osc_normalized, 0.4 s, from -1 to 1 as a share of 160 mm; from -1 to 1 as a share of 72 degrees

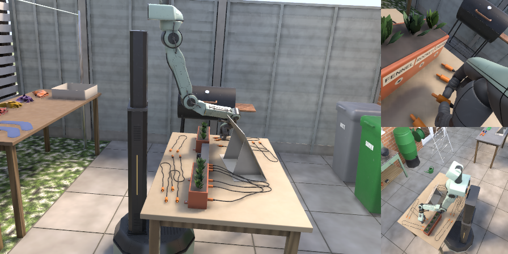R 486 169 34, -12 -5 -99, -2 100 -4, 0, tips 22 41 128, 25 68 131, 8 53 77, -13 50 69. Base. Camera -34 -1981 803, 12 95 -30, 99 -11 5

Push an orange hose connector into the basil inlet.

[-0.001, 0.000, 0.019, 0.000, 0.000, 0.000, 0.99, 0.000, 0.000, 0.000, 0.000, 0.000, 0.000, 0.000, 0.008, -0.009, 0.000, 0.000, 0.000, 0.000, 0.000, 0.000]
